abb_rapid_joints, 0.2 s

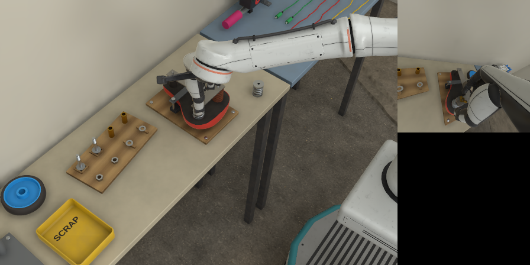R joints -34 18 90 -62 83 68, 619 235 128, -1 1 -100, 71 -71 -1, 29, tips 21 32 177, 21 103 178, 9 61 106, -14 57 94, -30 55 85. Torso joints 399. Base. Camera 54 965 1146, 38 -50 -78, -79 -61 0
MoveAbsJ [-34.5,17.5,89.5,-62.1,83.2,68.0], vmax, fine, tool0;
g_MoveTo 29.2;
Set_thumb [21.1,31.6,176.5];
Set_index [21.4,102.7,178.1];
Set_middle [9.3,61.5,105.6];
Set_ring [-13.8,57.1,94.3];
Set_little [-30.1,55.2,84.7];
Set_torso [399.4];
Set_base [0.0,0.0,0.0];

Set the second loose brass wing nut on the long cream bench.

MoveAbsJ [-34.4,18.2,88.6,-62.5,84.5,67.9], vmax, fine, tool0;
g_MoveTo 29.1;
Set_thumb [21.0,31.7,176.5];
Set_index [21.3,102.2,178.1];
Set_middle [9.2,62.0,105.4];
Set_ring [-13.8,57.2,94.2];
Set_little [-29.7,55.4,84.4];
